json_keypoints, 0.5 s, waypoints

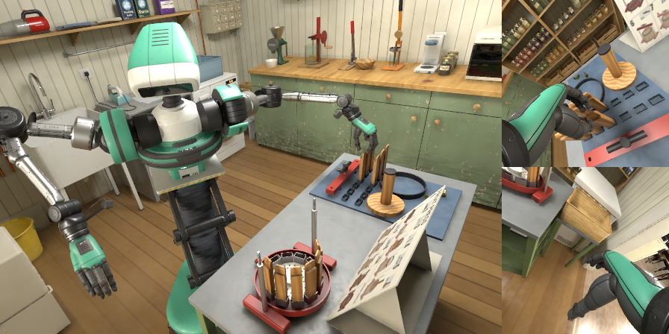R 367 -346 136, 0 -1 -100, 96 26 0, 96, tips 15 -12 123, 21 105 125, 4 106 125, -12 107 122, -28 104 102. L 228 711 177, 0 -1 -100, -89 -45 0, 23, tips 15 -27 125, 24 -66 125, 6 -66 126, -10 -40 66, -21 -39 59. Base. Camera 1110 -140 808, -81 30 -50, 41 91 -10
{"right": {"points": [366.3, -345.1, 256.4, 310.8, -361.0, 136.3, 422.7, -330.5, 136.5], "thumb": [15.1, -12.3, 123.0], "index": [21.3, 104.5, 124.6], "middle": [4.1, 106.0, 125.3], "ring": [-12.5, 107.1, 121.5], "little": [-28.1, 104.4, 102.2]}, "left": {"points": [228.4, 712.0, 296.6, 209.0, 701.6, 176.6, 247.9, 721.0, 176.5], "thumb": [14.8, -27.5, 124.5], "index": [24.0, -65.8, 125.2], "middle": [6.0, -66.1, 125.5], "ring": [-10.0, -40.4, 65.9], "little": [-21.5, -38.6, 59.5]}, "base": [0.0, 0.0, 0.000]}

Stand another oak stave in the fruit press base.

{"right": {"points": [366.5, -345.1, 256.3, 311.0, -361.0, 136.2, 422.9, -330.5, 136.4], "thumb": [14.9, -12.0, 123.1], "index": [21.4, 105.3, 124.6], "middle": [3.7, 105.6, 125.5], "ring": [-12.6, 106.7, 121.6], "little": [-28.2, 104.3, 102.2]}, "left": {"points": [231.8, 711.8, 254.1, 219.6, 706.0, 134.2, 242.5, 717.2, 134.0], "thumb": [14.9, -37.2, 124.5], "index": [24.1, -56.9, 125.3], "middle": [5.9, -55.8, 125.6], "ring": [-10.2, -40.7, 65.2], "little": [-21.2, -38.6, 59.6]}, "base": [0.1, -0.1, 0.000]}
